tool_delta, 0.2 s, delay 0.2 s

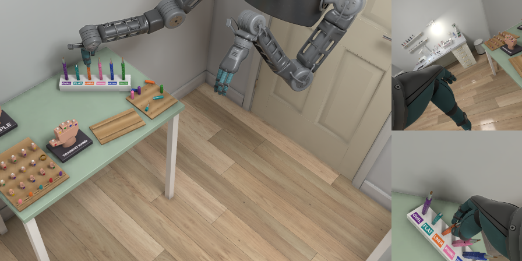R -366 1411 1557, 2 99 -11, -30 11 95, 6, tips 14 37 124, 23 58 124, 6 58 125, -10 43 56. L 190 1163 1232, 0 100 0, 52 0 85, 96, tips 15 12 123, 21 -106 124, 4 -106 125, -13 -107 122. Base. Camera 2301, 5 76 65, 100 -7 0

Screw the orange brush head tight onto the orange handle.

R500500500500507571494t500508498i499497499m500495498 L500500500500500500500 B500500500
